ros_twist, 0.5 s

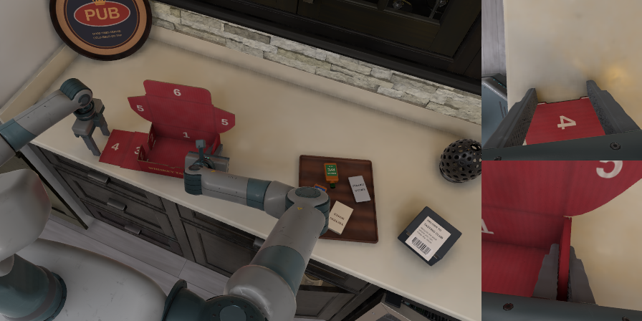R 700 0 27, 81 5 -58, 6 -100 0, 10. L 624 398 12, 0 3 -100, 100 6 0, 74. Base. Camera 14 -276 1151, 50 14 -85, 26 -96 -1

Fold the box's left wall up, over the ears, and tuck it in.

right_twist: {linear: {x: 0.000, y: 0.000, z: 0.000}, angular: {x: 0.00, y: 0.00, z: 0.00}}
right_gripper: {position: 0.009}
left_twist: {linear: {x: 0.001, y: -0.005, z: 0.032}, angular: {x: 0.00, y: 0.00, z: 0.00}}
left_gripper: {position: 0.075}
cmd_vel: {linear: {x: 0.000, y: 0.000}, angular: {z: 0.000}}
